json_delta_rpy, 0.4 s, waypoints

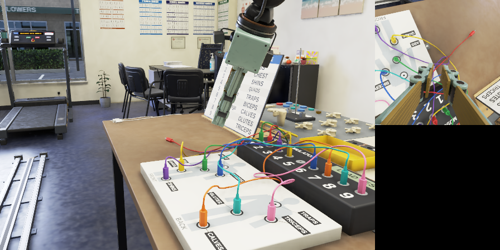R 820 -375 930, -13 41 -90, 52 80 29, 21. Base. Camera 454 -1122 1117, 33 91 -25, 94 -34 0

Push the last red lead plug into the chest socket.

{"arm": {"position": {"x": -23.2, "y": 82.8, "z": -20.0}, "rotation": {"roll": 7.8, "pitch": 13.6, "yaw": -8.7}, "grip": 0.13}, "base": {"forward": -0.1, "left": -0.1, "turn_left": 0.0}}
